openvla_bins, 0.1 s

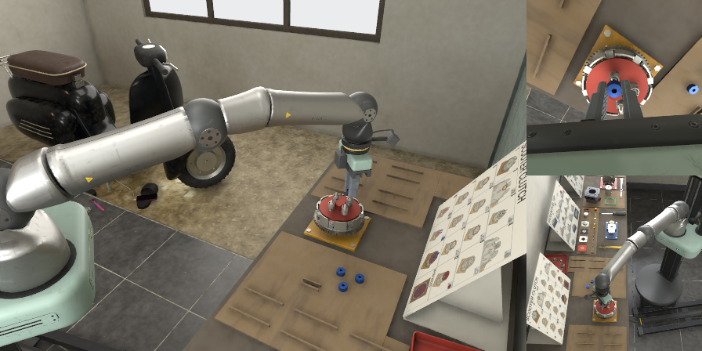R 224 37 1023, 3 83 56, 15 55 -82, 18. Base. Camera 1506, -3 -83 -56

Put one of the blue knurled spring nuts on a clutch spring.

128 129 129 128 128 128 27 128 128 128
